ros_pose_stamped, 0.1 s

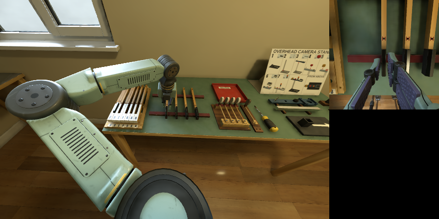R 683 -24 84, 17 -1 -99, -7 -100 -1, 15. Camera 236 -2 518, 69 -1 -73, -2 -100 0
pose: {position: {x: 0.6827, y: -0.0239, z: 0.0835}, orientation: {x: -0.996, y: 0.035, z: -0.085, w: 0.000}}
gripper: {position: 0.0154}

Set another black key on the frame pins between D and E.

pose: {position: {x: 0.6831, y: -0.0233, z: 0.0778}, orientation: {x: -0.996, y: 0.038, z: -0.086, w: 0.000}}
